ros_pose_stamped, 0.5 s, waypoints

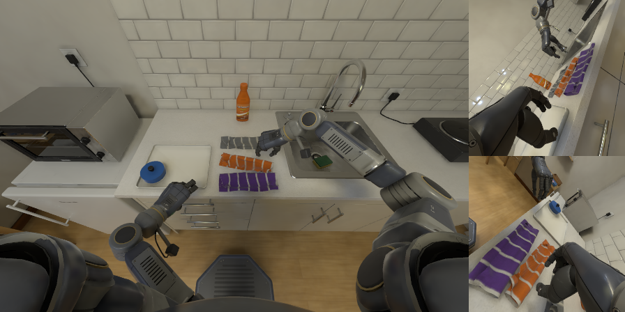R 525 -132 1024, 20 0 -98, 1 100 0, 22, tips 15 21 124, 16 73 126, 7 44 74, -10 40 66, -22 39 59. L 365 171 987, 58 -5 -81, -63 61 -49, 40, tips 15 -19 124, 23 -74 125, 6 -75 125, -10 -40 67, -21 -39 60. Base. Head 0 52. Camera 108 -2 1539, 62 0 -78, 0 -100 0
right_pose: {position: {x: 0.5247, y: -0.1324, z: 1.0239}, orientation: {x: 0.003, y: 0.995, z: 0.000, w: 0.098}}
right_gripper: {position: 0.0222}
right_thumb: {thumb_x: 0.0152, thumb_y: 0.0210, thumb_z: 0.1243}
right_index: {index_x: 0.0156, index_y: 0.0725, index_z: 0.1257}
right_middle: {middle_x: 0.0067, middle_y: 0.0437, middle_z: 0.0738}
right_ring: {ring_x: -0.0098, ring_y: 0.0399, ring_z: 0.0660}
right_little: {little_x: -0.0215, little_y: 0.0393, little_z: 0.0592}
left_pose: {position: {x: 0.3654, y: 0.1712, z: 0.9866}, orientation: {x: -0.415, y: 0.857, z: -0.158, w: 0.261}}
left_gripper: {position: 0.0402}
left_thumb: {thumb_x: 0.0150, thumb_y: -0.0193, thumb_z: 0.1241}
left_index: {index_x: 0.0233, index_y: -0.0742, index_z: 0.1254}
left_middle: {middle_x: 0.0062, middle_y: -0.0749, middle_z: 0.1252}
left_ring: {ring_x: -0.0099, ring_y: -0.0403, ring_z: 0.0665}
left_little: {little_x: -0.0210, little_y: -0.0387, little_z: 0.0597}
base: {forward: 0.0000, left: 0.0000, turn_left: 0.000}
head: {pan: -0.001, tilt: 0.900}

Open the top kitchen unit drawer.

right_pose: {position: {x: 0.5246, y: -0.1322, z: 1.0240}, orientation: {x: 0.004, y: 0.995, z: 0.000, w: 0.099}}
right_gripper: {position: 0.0228}
right_thumb: {thumb_x: 0.0152, thumb_y: 0.0212, thumb_z: 0.1244}
right_index: {index_x: 0.0153, index_y: 0.0726, index_z: 0.1255}
right_middle: {middle_x: 0.0066, middle_y: 0.0438, middle_z: 0.0739}
right_ring: {ring_x: -0.0099, ring_y: 0.0401, ring_z: 0.0654}
right_little: {little_x: -0.0213, little_y: 0.0393, little_z: 0.0592}
left_pose: {position: {x: 0.3179, y: 0.1897, z: 0.9107}, orientation: {x: -0.554, y: 0.680, z: -0.311, w: 0.366}}
left_gripper: {position: 0.0411}
left_thumb: {thumb_x: 0.0150, thumb_y: -0.0184, thumb_z: 0.1245}
left_index: {index_x: 0.0233, index_y: -0.0741, index_z: 0.1254}
left_middle: {middle_x: 0.0063, middle_y: -0.0756, middle_z: 0.1255}
left_ring: {ring_x: -0.0107, ring_y: -0.0404, ring_z: 0.0663}
left_little: {little_x: -0.0206, little_y: -0.0386, little_z: 0.0596}
base: {forward: 0.0001, left: 0.0000, turn_left: 0.000}
